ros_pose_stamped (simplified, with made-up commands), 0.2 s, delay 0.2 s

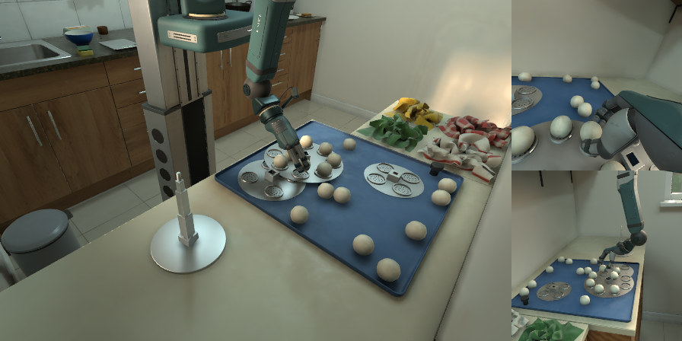R 484 -143 58, 45 23 -86, 59 -81 9, 32, tips 15 23 124, 21 70 125, 4 69 126. Base. Camera 701 -770 494, -40 70 -59, 85 52 3
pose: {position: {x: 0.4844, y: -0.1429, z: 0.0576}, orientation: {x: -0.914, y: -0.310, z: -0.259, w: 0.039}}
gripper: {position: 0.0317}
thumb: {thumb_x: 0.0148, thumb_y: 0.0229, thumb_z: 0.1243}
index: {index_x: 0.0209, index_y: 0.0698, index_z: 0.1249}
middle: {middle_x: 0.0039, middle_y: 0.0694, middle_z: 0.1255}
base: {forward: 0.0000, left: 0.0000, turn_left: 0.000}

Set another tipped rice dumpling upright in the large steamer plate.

pose: {position: {x: 0.4837, y: -0.1440, z: 0.0484}, orientation: {x: -0.919, y: -0.274, z: -0.276, w: 0.058}}
gripper: {position: 0.0171}
thumb: {thumb_x: 0.0148, thumb_y: 0.0269, thumb_z: 0.1236}
index: {index_x: 0.0209, index_y: 0.0683, index_z: 0.1249}
middle: {middle_x: 0.0040, middle_y: 0.0680, middle_z: 0.1249}
